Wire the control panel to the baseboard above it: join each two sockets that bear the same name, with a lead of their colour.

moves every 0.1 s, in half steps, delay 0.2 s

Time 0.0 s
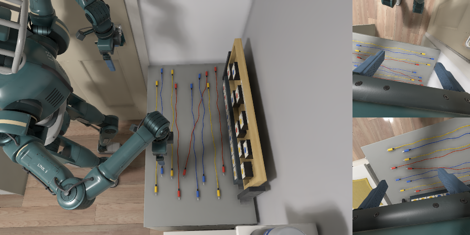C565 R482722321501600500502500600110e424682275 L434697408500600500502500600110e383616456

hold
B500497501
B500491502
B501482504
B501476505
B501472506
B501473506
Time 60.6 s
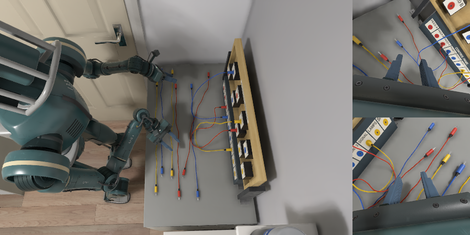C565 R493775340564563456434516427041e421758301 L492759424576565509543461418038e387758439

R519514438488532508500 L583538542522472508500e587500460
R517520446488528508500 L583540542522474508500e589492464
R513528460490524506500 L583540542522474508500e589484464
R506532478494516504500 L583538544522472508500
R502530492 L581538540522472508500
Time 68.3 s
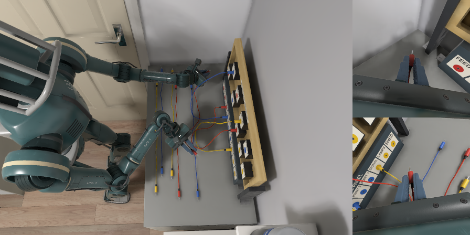C565 R513763332563566458431522432011e433751301 L534772442560556557562512423011e428749428

R507448576520474488500 L488474476510526504500
R507450578520472488500 L494508482510524506500
R507452578520472486500 L502538482510524506500
R517454574520472486500 L510548478512524504500
R527458569520472488500 L515548472510526506500
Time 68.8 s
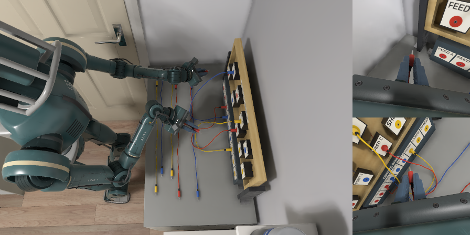C565 R516747351576564488452542423011e435749305 L531763435569555547542523412011e424750434

R541460561520472488500 L517546468510526506500
R553462555522474488500 L519542464510526504500
R563466551522472488500 L515534460510524504500
R569468547520472488500 L513522458510522506500
R571472537518476488500 L525510470508516504500
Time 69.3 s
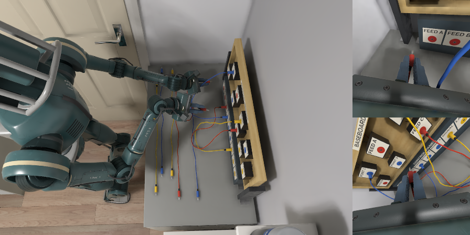C565 R524736370582554520478561424011e440744307 L535776428577554535519534408011e422750435

R569478527514482490500e528466507 L536502487504510502500
R564490515510488494500 L538500497502508502500
R554496507506492496500 L534500501
R540500501 L524500500500502500500
R526502498502498500500 L516498498500502500500
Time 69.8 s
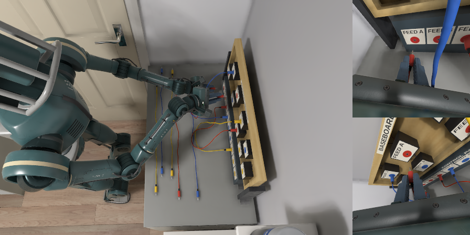C565 R543729379580542543499573432011e448735308 L542779421579554528505540408011e428747433

hold
hold
R500500500
hold
hold
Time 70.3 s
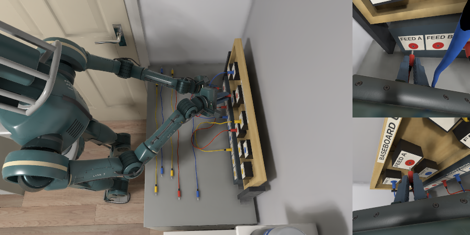C565 R549729379579541546501574433011e451731309 L546779421579555527503540408011e431746431

R504502498500498498500 L504500502
R510502496 L510500502502502502500
R512502496 L512500500
R510500500 L510502500
R510500502 L510500500
R510500500 L510500502
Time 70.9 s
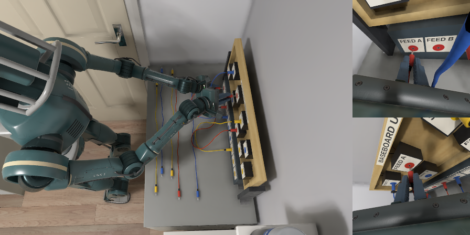C565 R551729379579540547502574433011e451730308 L548779422579555527502541409011e433745431

R510502498 L512500500
R510500500 L510498500
L508498500
hold
R504500498
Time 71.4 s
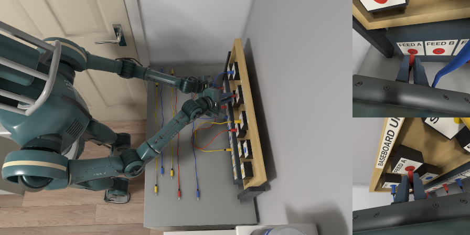C565 R553730379579540547502574433011e452728309 L550779422579555527502541409011e435743429

hold
R506500498
R510500498 L510498500
R516498498 L516498500
R520498496 L520496500
R522498496500500498500 L522494500
R526498495 L526494501
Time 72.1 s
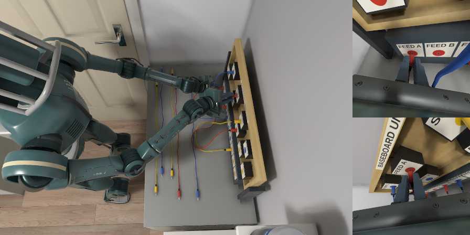C565 R554730379578540547502574433011e453726310 L551779422579556527502541409011e436743428

R526496495 L526492501
R524496494 L522492500
L524492500
hold
L522492500
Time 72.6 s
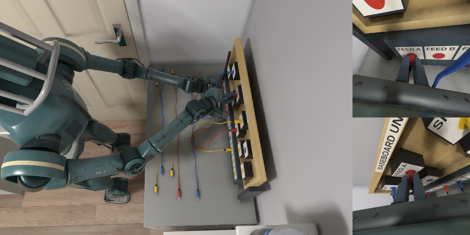C565 R555729379577542548502574433011e454724310 L553779422578557527502541409011e439741427

R516498496 L514494500
R506498496 L506494500
R502498496 L502496500
R498500498 L498498502e492508498
hold
